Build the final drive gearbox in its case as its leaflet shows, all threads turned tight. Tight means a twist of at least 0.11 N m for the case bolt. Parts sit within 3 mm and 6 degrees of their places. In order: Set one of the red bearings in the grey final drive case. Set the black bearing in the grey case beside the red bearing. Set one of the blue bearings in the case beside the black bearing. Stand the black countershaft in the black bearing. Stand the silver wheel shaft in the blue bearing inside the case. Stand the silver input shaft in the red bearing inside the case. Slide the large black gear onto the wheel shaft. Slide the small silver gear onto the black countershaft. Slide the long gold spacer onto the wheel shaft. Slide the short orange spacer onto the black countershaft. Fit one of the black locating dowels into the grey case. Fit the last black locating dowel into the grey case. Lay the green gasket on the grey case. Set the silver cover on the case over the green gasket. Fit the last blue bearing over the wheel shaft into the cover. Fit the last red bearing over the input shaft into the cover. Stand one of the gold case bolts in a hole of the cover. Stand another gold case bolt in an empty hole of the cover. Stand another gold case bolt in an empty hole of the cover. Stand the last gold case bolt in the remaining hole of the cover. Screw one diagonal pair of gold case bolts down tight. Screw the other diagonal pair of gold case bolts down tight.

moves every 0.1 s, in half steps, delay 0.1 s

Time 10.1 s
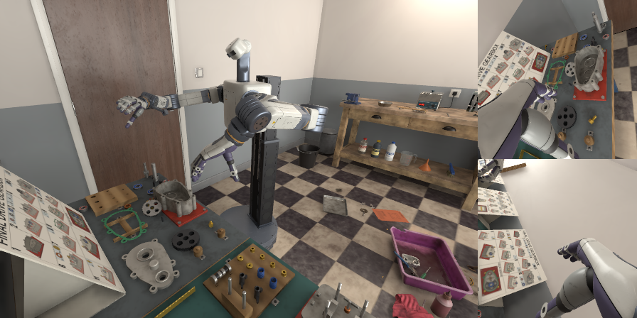C524 R384561478465557426533433433096t515488623i521606624m504606625r487607622l472604602e393566611 L483582399500600500599500484096t515512623i521394624m504394625r487393622l472396602e563549447

R543558459555500472500
R545552473551500475500e520454429
R548542482549500475500e522452435 Le499498502
R547530491544500479500e524454444
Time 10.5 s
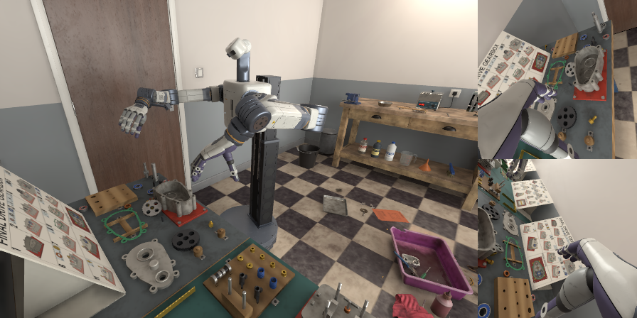C524 R394574470480587455523459411096t515488623i521606624m504606625r487607622l472604602e397555594 L483582399500600500599500484096t515512623i521394624m504394625r487393622l472396602e563549447

R548522497540500484500e526460448 Le499504497
R543516501536498486500e526466455
R538514504531498487500e523472463
R527508506525500488500e519476472
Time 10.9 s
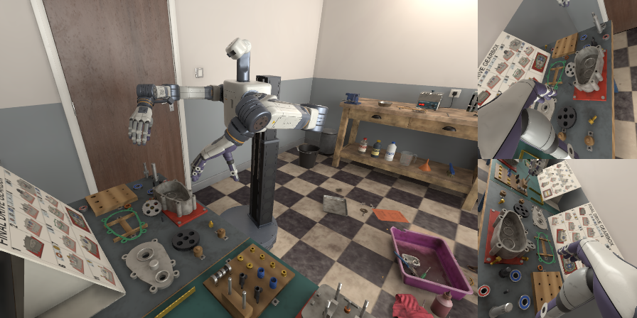C524 R404580470492598483520485403096t515488623i521606624m504606625r487607622l472604602e402547583 L483582399500600500599500484096t515512623i521394624m504394625r487393622l472396602e563549447

R517506507520504489500e515480481
R507504507513504492500e510486482
R504504505509502494500e507492490
hold
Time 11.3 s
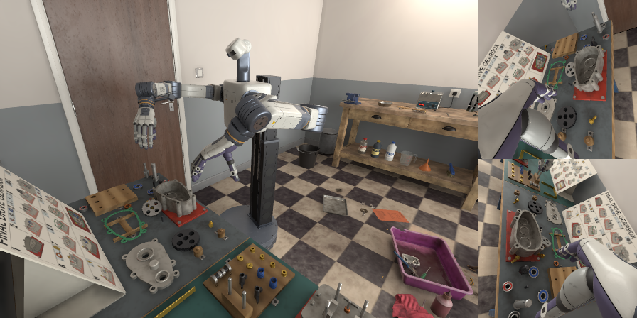C524 R409582472499600498518498402096t515488623i521606624m504606625r487607622l472604602e406543578 L483582399500600500599500484096t515512623i521394624m504394625r487393622l472396602e563549447

hold
R500500500500502500500
hold
hold
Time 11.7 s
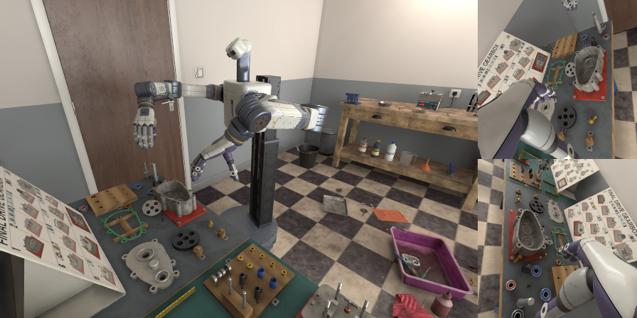C524 R409582473500600500517500401096t515488623i521606624m504606625r487607622l472604602e406542577 L483582399500600500599500484096t515512623i521394624m504394625r487393622l472396602e563549447

hold
Li499500500m500510500r500504501
Li497500500m500534493r500524499l501512505
Li495500500m501555471r501558481l504543504
Li495500500m502549457r502559455l507563480
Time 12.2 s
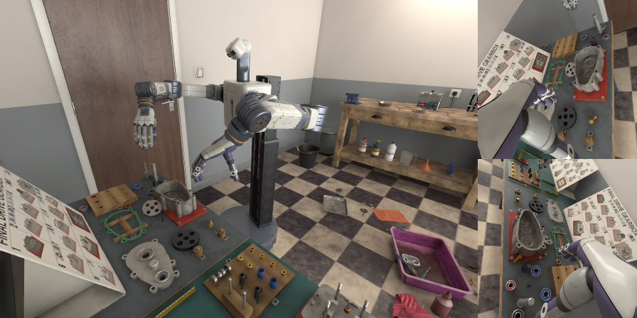C524 R409582473500600500517500401096t515488623i521606624m504606625r487607622l472604602e406542577 L483582399500600500599500484091t515512623i519394624m504418622r487410622l473403606e563549447

Lm502527462r503538450l506550456
Lm501508480r502511468l503522458
Lm500502492l500502476
Lm500500495l500499494
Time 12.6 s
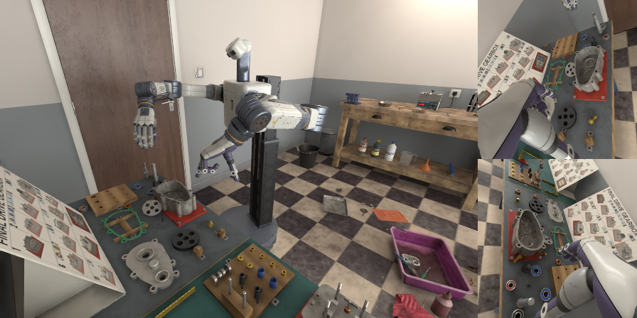C524 R409582473500600500517500401096t515488623i521606624m504606625r487607622l472604602e406542578 L483582399500600500599500484072t515512623i515395624m506457579r490460571l479462565e563549447

Lm500500496r500499495l500499496
hold
hold
hold
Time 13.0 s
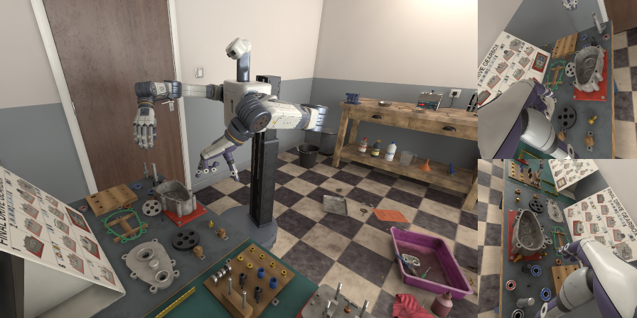C524 R409582473500600500517500401096t515488623i521606624m504606625r487607622l472604602e406542578 L483582399500600500599500484072t515512623i515395624m506457575r490460566l478461560e563549447

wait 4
R487492513 L485508519500504500500t500494502i500512502
R472482527 L466516540500506500500t500488502i500517502
R456474543 L448524561500508500500t500489501i500515501
R454474549 L440528570500510500500t500489500i500511500
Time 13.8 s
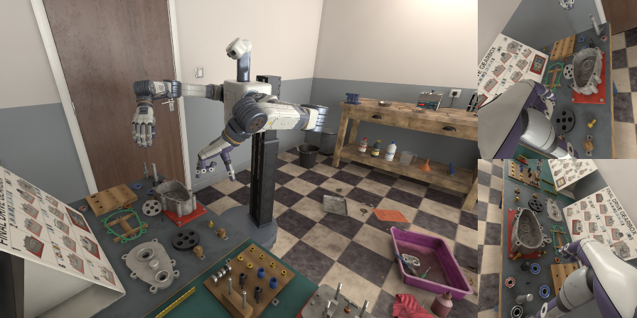C524 R406580475500600500516500401096t515488623i521606624m504606625r487607622l472604602e404542580 L480584402500600500598500482061t515507625i515405626m506457575r490460566l478461560e563549447

R453476548 L434532579500512500500t500491500i500511500
R459482542 L433532580500512500500t500490500i500511500
R470498530 L433534580500512500500t500489500i500510500
R481514521e491500520 L434532579502512501500t500491500i500505500
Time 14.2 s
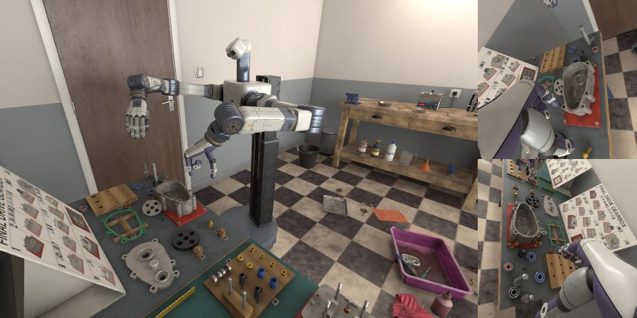C524 R397575485500600500516500401096t515488623i521606624m504606625r487607622l472604602e400541588 L466590418500600500597500474040t515494625i515420626m506457575r490460566l478461560e561550446

R492516509e496500509 L433532580502512501500t500491500i500504500
L433532580500512500500t500500499i500504499
L431532579500512500500t500491498i501514497m500500498r500500498l501500498
L430532581500512500500t500499500i500501500m500499500r499500500l501500500
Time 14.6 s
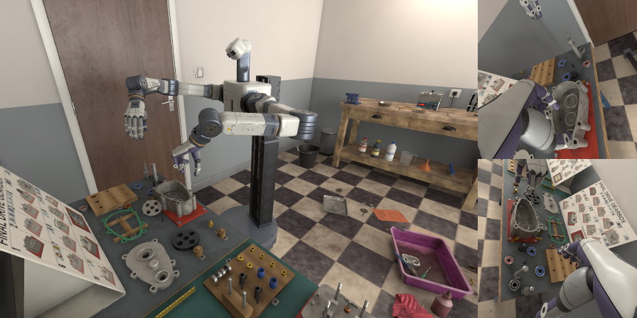C524 R394577487500600500517500401096t515488623i521606624m504606625r487607622l472604602e399541591 L450597437501600500594499465027t515484624i515428625m506457574r490460566l478461560e549556441

L433532580502512501500t501490499i501507499m500500499r500500499l500500499e437524486
L432532582501512503500t500500501i499493501m500500501r500500501l500500501
L433532580499512502500
R500500500 L433536580500512500500i499494501
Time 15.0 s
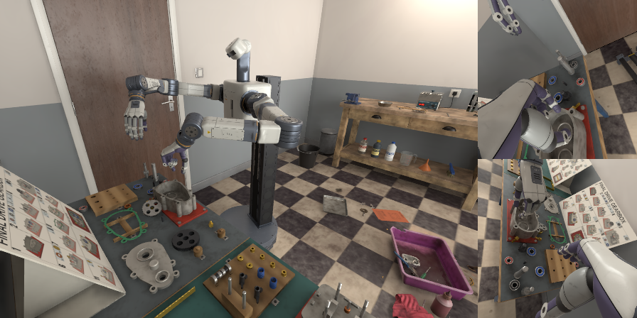C524 R394577487500600500517500401096t515488623i521606624m504606625r487607622l472604602e399541591 L437603451500600500591500458018t516477624i516433624m506457573r490460565l479461559e540561439

L434540579500512500500
L439542572500510500500
L448544561500510500500
L460544548500508500500e451524508
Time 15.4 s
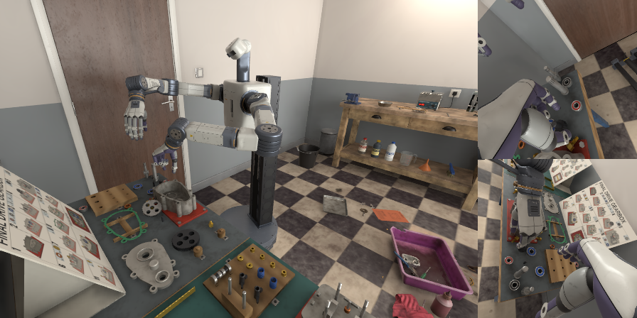C524 R394577487500600500517500401096t515488623i521606624m504606625r487607622l472604602e399541590 L423611467500600500587500450023t515480625i515427625m506457574r490460566l479461559e523568439

L474544531499506502500e469516506
L487540515501504503500
L497524505
L500510500
